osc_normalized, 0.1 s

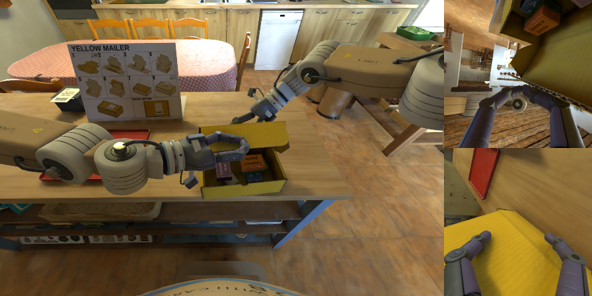R 491 -45 104, -17 66 -73, 45 -60 -66, 94, tips 0 -55 146, 0 55 147. L 360 -49 209, 45 -86 -25, 84 50 -20, 0, tips 0 12 142, 0 2 140. Base. Head 0 48. Camera 104 1 480, 67 0 -75, 0 -100 0

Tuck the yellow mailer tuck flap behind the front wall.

[0.000, 0.000, 0.000, 0.000, 0.000, 0.000, -0.50, 0.000, 0.000, 0.000, 0.000, 0.000, 0.000, 0.000, 0.000, 0.000, 0.000, 0.000, 0.000, 1.00, 0.000, 0.043, 0.018, 0.000, -0.057, 0.038, 0.000, 0.000, 0.000, 0.000, 0.000]
